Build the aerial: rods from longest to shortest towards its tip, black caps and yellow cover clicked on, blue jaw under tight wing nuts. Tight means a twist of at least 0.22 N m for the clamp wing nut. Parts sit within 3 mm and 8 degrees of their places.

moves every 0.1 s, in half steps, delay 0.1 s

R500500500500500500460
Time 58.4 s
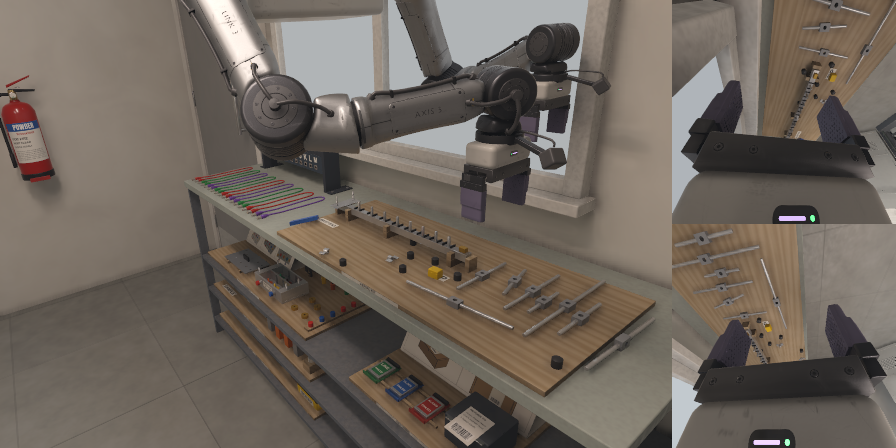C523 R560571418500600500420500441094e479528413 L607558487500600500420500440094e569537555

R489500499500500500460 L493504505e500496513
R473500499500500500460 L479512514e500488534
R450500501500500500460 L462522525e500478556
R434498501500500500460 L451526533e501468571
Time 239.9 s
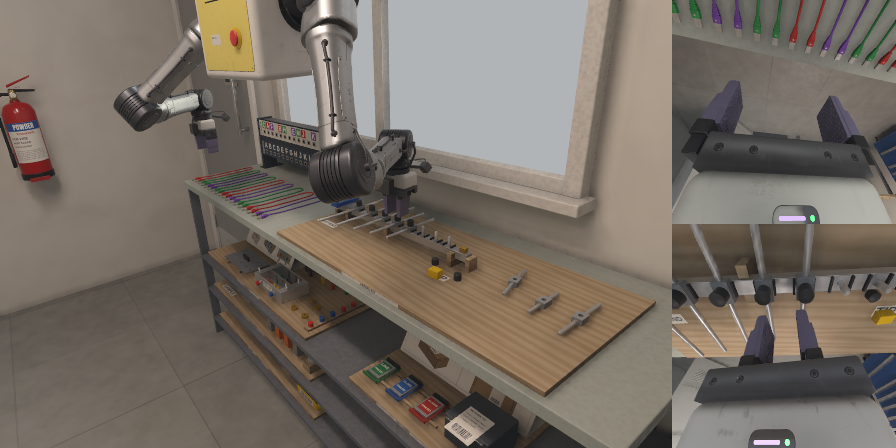C523 R537612518500600501569501427030e502556443 L374592660500600500561500421094e353541581

R569508412498504499500
R569508412500504500500
R568508413500504500500
R566508412
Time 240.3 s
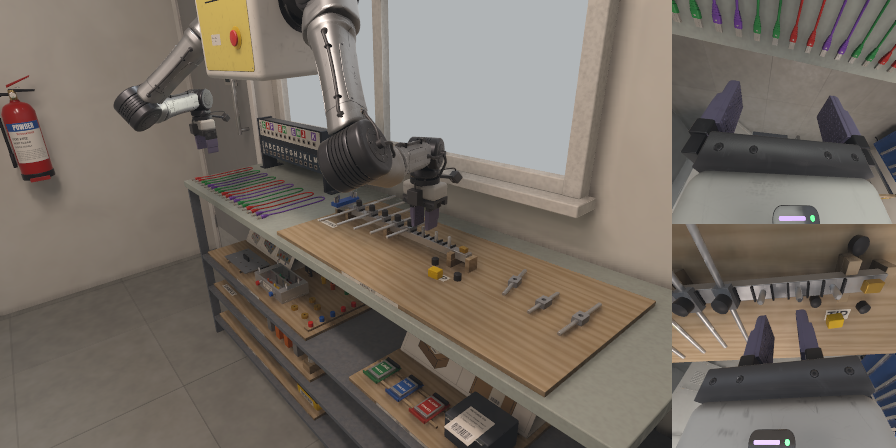C523 R552614499500600500567500425030e508546432 L374592660500600500561500421094e353541581

R568508413500502500500
R569508412500504500500
R569508412
R568508413498504499500
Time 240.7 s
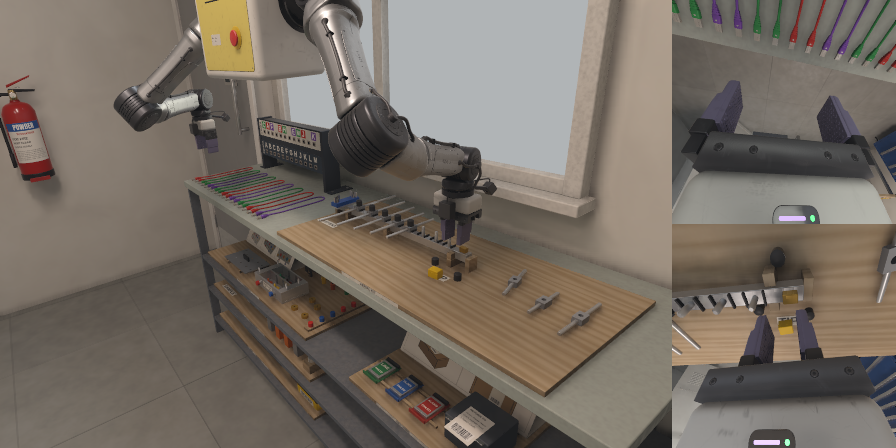C523 R566615480500600501565501424030e513537426 L374592660500600500561500421094e353541581

R568508413498504499500
R568508413500504500500
R569508412
R569506412498504499500
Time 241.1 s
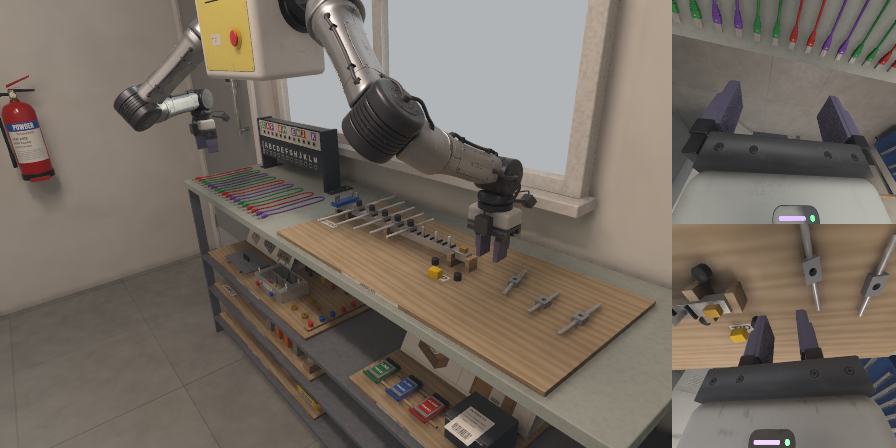C523 R581617461499600501563501422030e520532425 L374592660500600500561500421094e353541581

R568506413498504499500
R565508414
R565508416500502500500
R562508421500504500500
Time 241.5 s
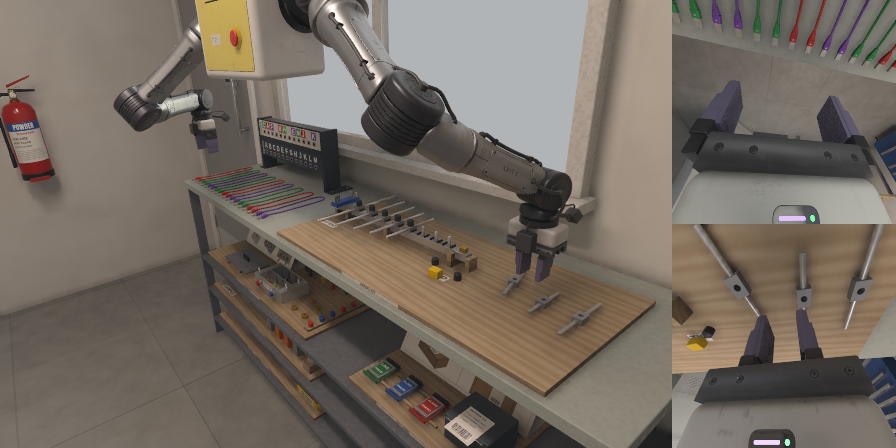C523 R596619442500600500561500421030e528531427 L374592660500600500561500421094e353541581

R552506434
R541504448498502499500
R530504462
R520504475
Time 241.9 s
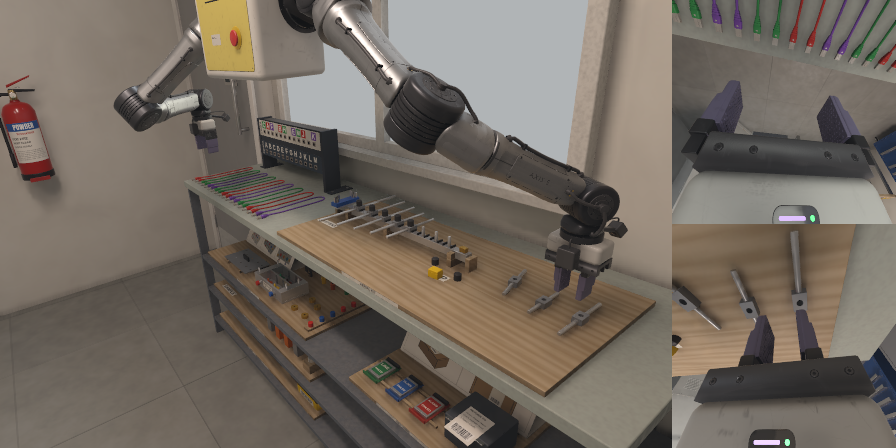C523 R606620429500600501559500420030e536533432 L374592660500600500561500421094e353541581

R510502487
hold
hold
hold
hold
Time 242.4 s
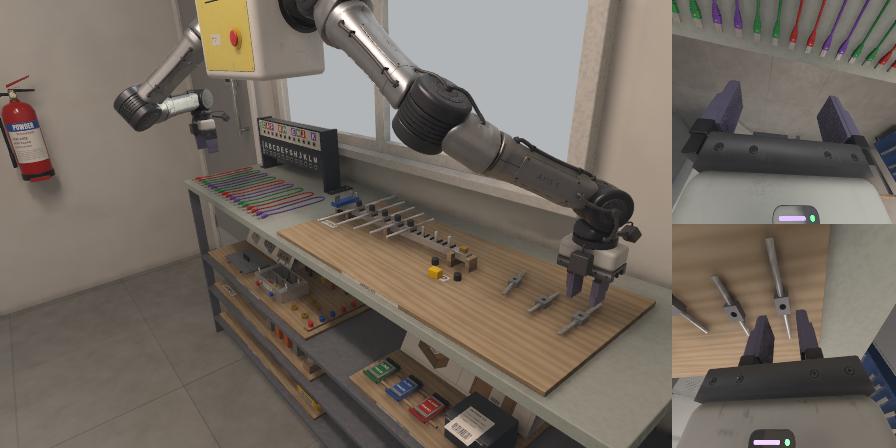C523 R608620426500600500559500420030e537534433 L374592660500600500561500421094e353541581

R499516502
R499532502
R498540503
R499538502
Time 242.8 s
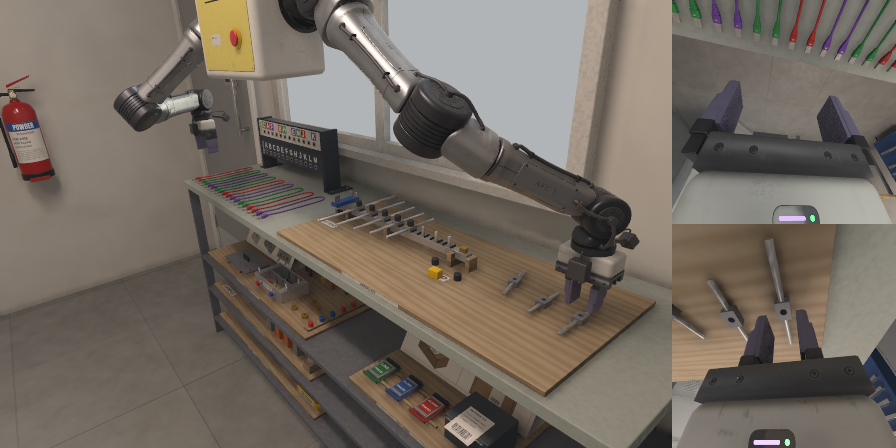C523 R608626427500600500559500420030e539537436 L374592660500600500561500421094e353541581

R500534500
R501526498
R501516498
R500506500
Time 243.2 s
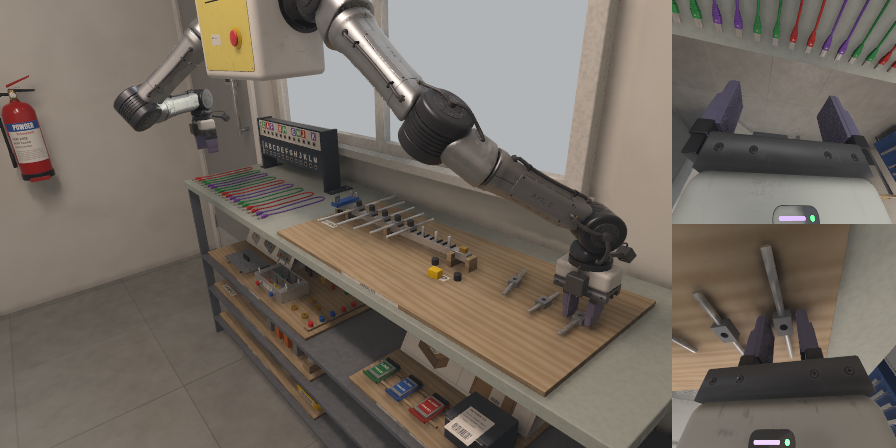C523 R608632426500600500559500420030e541541441 L374592660500600500561500421094e353541581

hold
R500498500500500500470
hold
R500500500
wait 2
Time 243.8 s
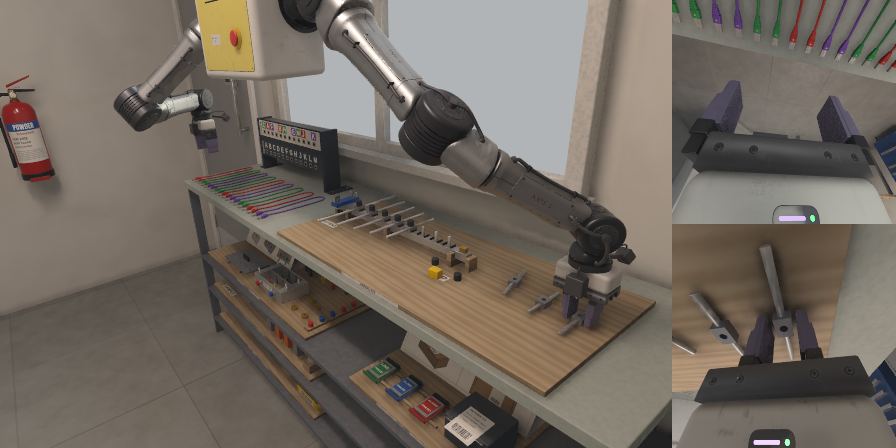C523 R608632426500600500559500420026e541541441 L374592660500600500561500421094e353541581

hold
hold
hold
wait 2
R493484509
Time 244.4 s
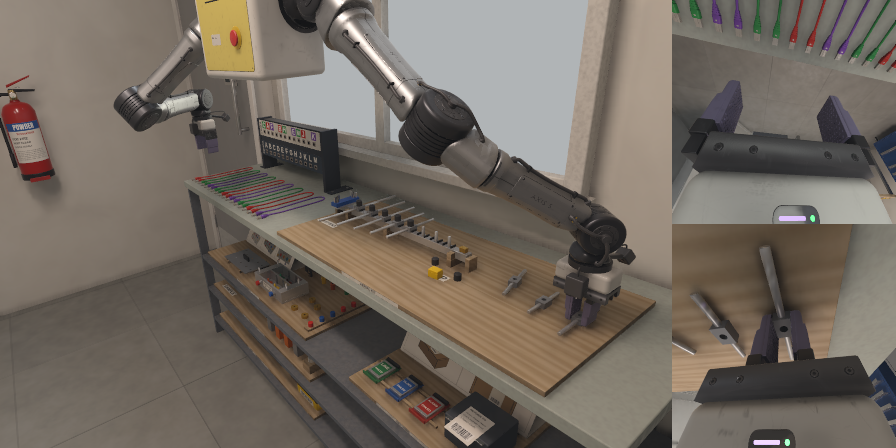C523 R608632426500600500559500420019e541541441 L374592660500600500561500421094e353541581

R483468525
R468464544
R456468562
R445474577
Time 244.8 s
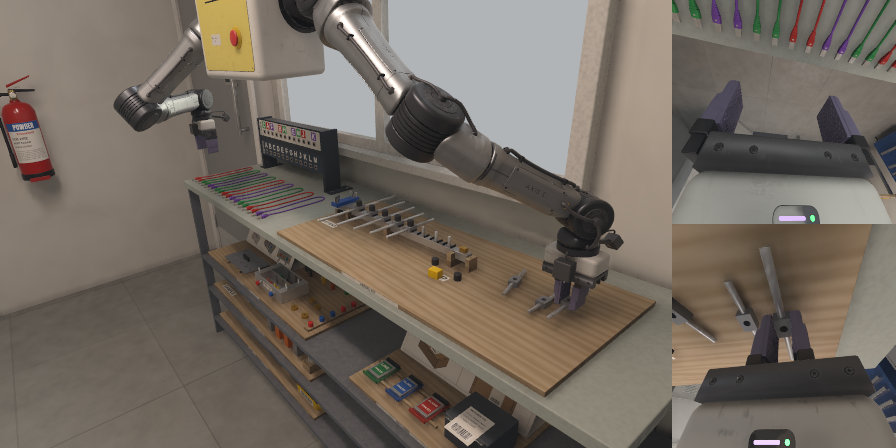C523 R602625435500600500560500420019e532536432 L374592660500600500561500421094e353541581

R440478583
R439480587
R441482588e463502486
R439482587e465508493
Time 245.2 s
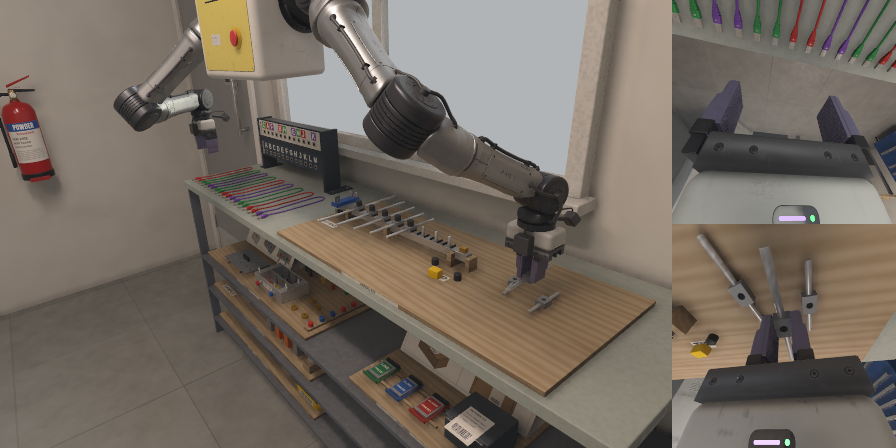C523 R589620454500600500560500420019e523533426 L374592660500600500561500421094e353541581

R439482587
R441482586
R441482586
R439482587
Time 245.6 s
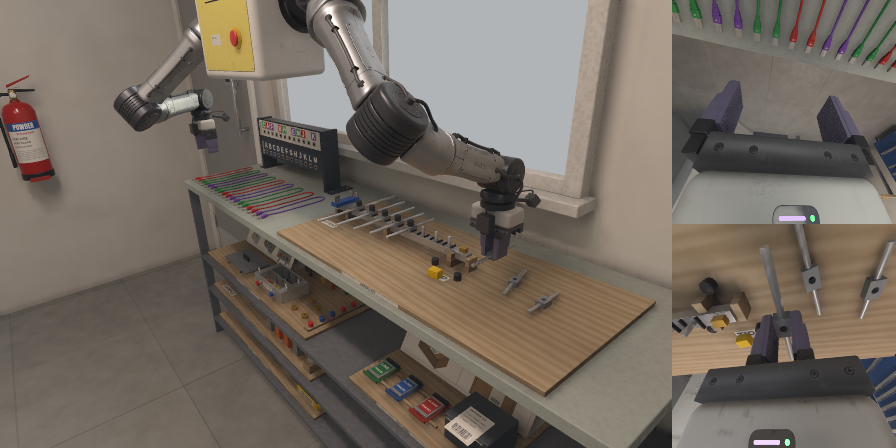C523 R576616472500600500559500420019e518536426 L374592660500600500561500421094e353541581

R441482586
R442482587
R442482587
R441482586
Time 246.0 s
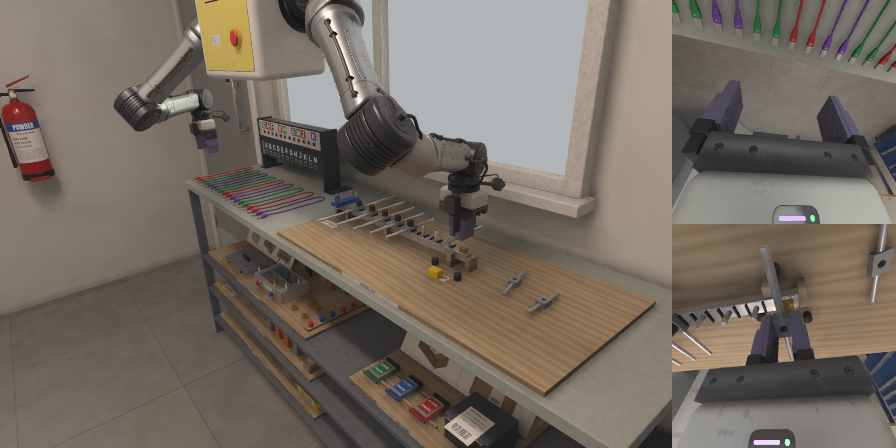C523 R563612491500600500559500420019e514542430 L374592660500600500561500421094e353541581

R442484584
R447490578
R454500568
R466512550
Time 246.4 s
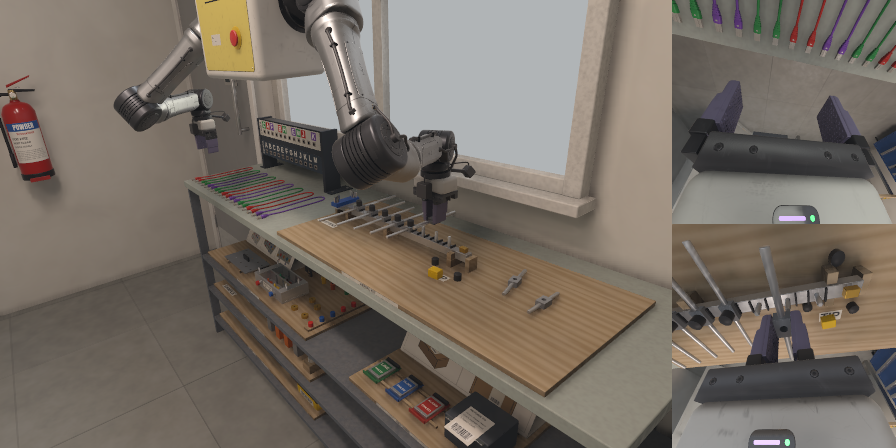C523 R552610508500600500559500420019e512551438 L374592660500600500561500421094e353541581

R477520533
R489516514
hold
R501500498
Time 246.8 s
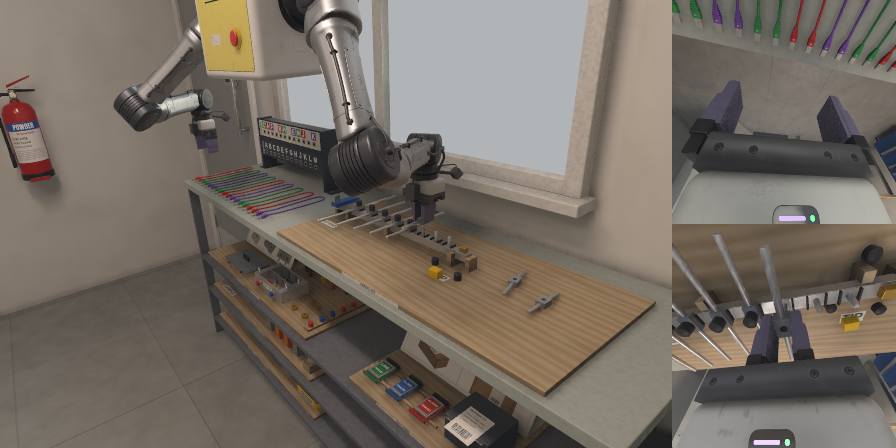C523 R549613512500600500559500420019e510554441 L374592660500600500561500421094e353541581

hold
R500500500
R500504500
R498510499
R498514499
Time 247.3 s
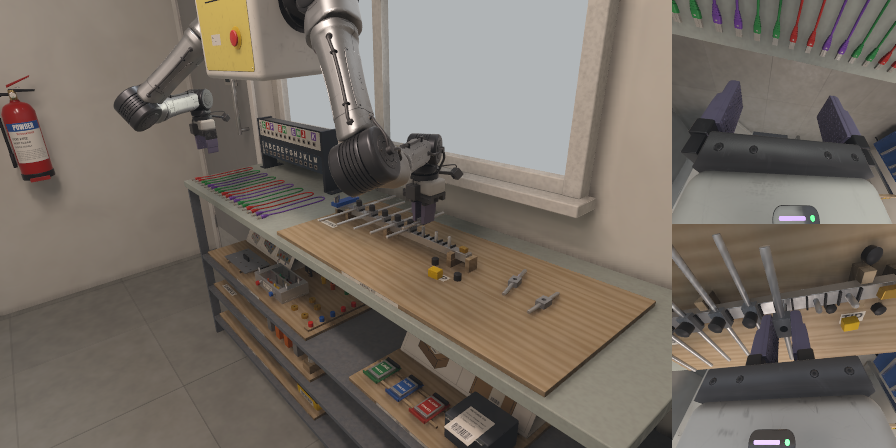C523 R549614512500600500559500420019e510554441 L374592660500600500561500421094e353541581

R500516500
R500518500
R500522500
R500524500
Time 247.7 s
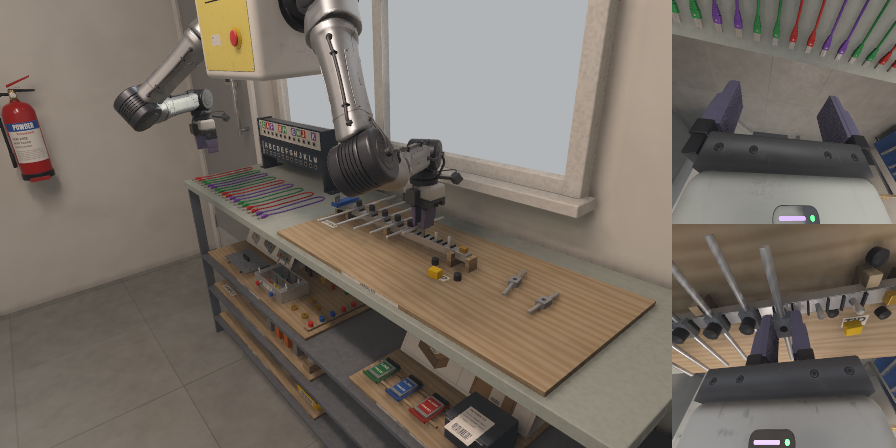C523 R549617512500600500560500420019e509555442 L374592660500600500561500421094e353541581

R500520500
R500514500
R500510500500502500510
R500504500500502500507
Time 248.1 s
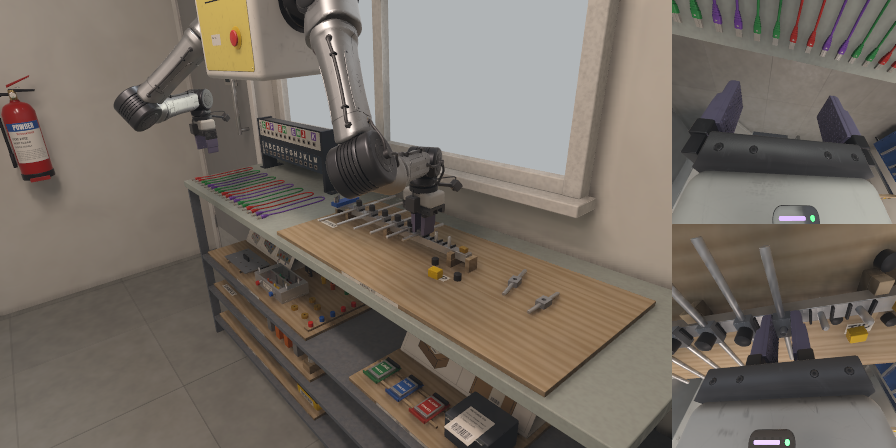C523 R549621512500600500559500420019e509556443 L374592660500600500561500421094e353541581

hold
R500500500
hold
hold
